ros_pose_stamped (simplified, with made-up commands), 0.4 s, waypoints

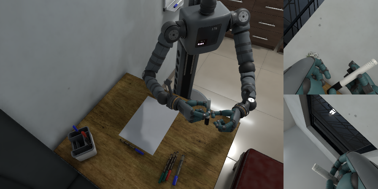R 520 -152 992, 26 96 7, 92 -27 28, 3, tips 19 34 106, 19 58 108, 6 45 62, -10 43 56, -22 42 50. L 540 -147 933, -20 -98 -5, -94 21 -28, 12, tips 18 -27 107, 18 -66 108, 6 -43 74, -10 -40 66, -22 -39 59. Camera 885 -458 1656, -61 6 -79, 20 98 -8
right_pose: {position: {x: 0.5203, y: -0.1523, z: 0.9924}, orientation: {x: -0.478, y: -0.487, z: -0.637, w: 0.358}}
right_gripper: {position: 0.0025}
right_thumb: {thumb_x: 0.0187, thumb_y: 0.0341, thumb_z: 0.1060}
right_index: {index_x: 0.0187, index_y: 0.0580, index_z: 0.1079}
right_middle: {middle_x: 0.0063, middle_y: 0.0453, middle_z: 0.0624}
right_ring: {ring_x: -0.0100, ring_y: 0.0433, ring_z: 0.0558}
right_little: {little_x: -0.0218, little_y: 0.0418, little_z: 0.0505}
left_pose: {position: {x: 0.5403, y: -0.1465, z: 0.9327}, orientation: {x: 0.373, y: -0.622, z: 0.506, w: 0.466}}
left_gripper: {position: 0.0123}
left_thumb: {thumb_x: 0.0176, thumb_y: -0.0274, thumb_z: 0.1066}
left_index: {index_x: 0.0177, index_y: -0.0664, index_z: 0.1082}
left_middle: {middle_x: 0.0058, middle_y: -0.0430, middle_z: 0.0740}
left_ring: {ring_x: -0.0097, ring_y: -0.0402, ring_z: 0.0659}
left_little: {little_x: -0.0216, little_y: -0.0392, little_z: 0.0595}

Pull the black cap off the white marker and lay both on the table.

right_pose: {position: {x: 0.5204, y: -0.1522, z: 0.9923}, orientation: {x: -0.478, y: -0.487, z: -0.637, w: 0.358}}
right_gripper: {position: 0.0000}
right_thumb: {thumb_x: 0.0194, thumb_y: 0.0422, thumb_z: 0.1023}
right_index: {index_x: 0.0204, index_y: 0.0494, index_z: 0.1037}
right_middle: {middle_x: 0.0064, middle_y: 0.0449, middle_z: 0.0627}
right_ring: {ring_x: -0.0103, ring_y: 0.0428, ring_z: 0.0560}
right_little: {little_x: -0.0213, little_y: 0.0414, little_z: 0.0513}
left_pose: {position: {x: 0.5326, y: -0.1714, z: 0.9315}, orientation: {x: 0.380, y: -0.620, z: 0.505, w: 0.465}}
left_gripper: {position: 0.0126}
left_thumb: {thumb_x: 0.0176, thumb_y: -0.0275, thumb_z: 0.1066}
left_index: {index_x: 0.0177, index_y: -0.0663, index_z: 0.1081}
left_middle: {middle_x: 0.0057, middle_y: -0.0431, middle_z: 0.0736}
left_ring: {ring_x: -0.0098, ring_y: -0.0402, ring_z: 0.0660}
left_little: {little_x: -0.0214, little_y: -0.0392, little_z: 0.0595}
